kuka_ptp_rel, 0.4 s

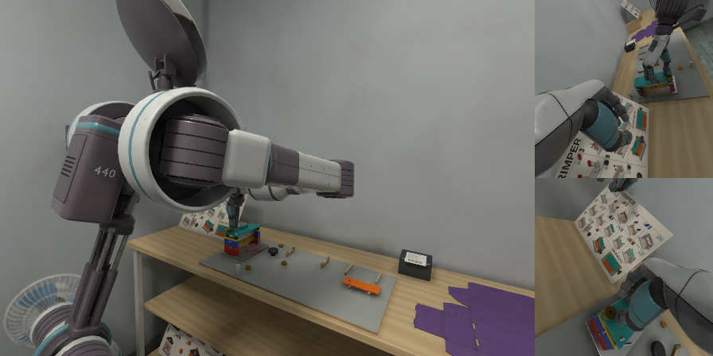R joints 99 9 -100 105 -136 63 -114, 560 281 142, -1 1 -100, 73 68 0, 27, tips 21 36 153, 34 83 155, 9 83 154. L joints 91 91 -75 98 118 -62 -50, 575 564 285, 0 0 -100, -64 77 0, 20, tips 21 -38 153, 30 -79 155, 6 -78 154. Torso joints 512. Camera -242 -659 550, 73 67 -14, 68 -73 4

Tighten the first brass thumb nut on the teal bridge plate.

R: PTP_REL {A1 -0.37, A2 -0.20, A3 -0.26, A4 3.12, A5 -1.61, A6 2.31, A7 2.75}
R: GRIP(31.1)
R: SET_thumb({thumb_x 0.1, thumb_y -1.7, thumb_z 0.5})
L: PTP_REL {A1 0.01, A2 -0.02, A3 0.01, A4 0.02, A5 -0.04, A6 -0.01, A7 0.05}
L: GRIP(20.7)
